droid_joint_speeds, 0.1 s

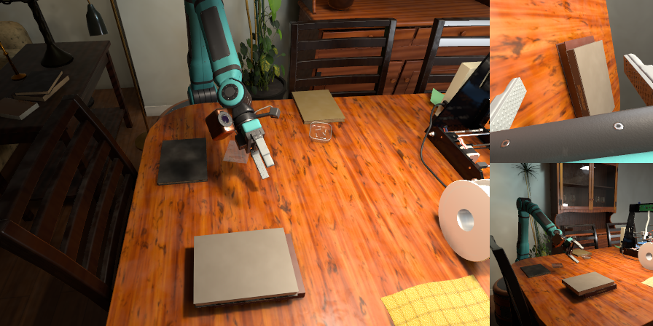R joints -11 5 115 115 8 -18, 834 177 122, 84 29 -46, 49 -3 87, 110. Camera 1381 57 680, -71 8 -69, 11 99 0

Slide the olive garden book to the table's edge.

[-0.09, -0.07, 0.05, -1.42, -0.06, 1.53, 0.00]
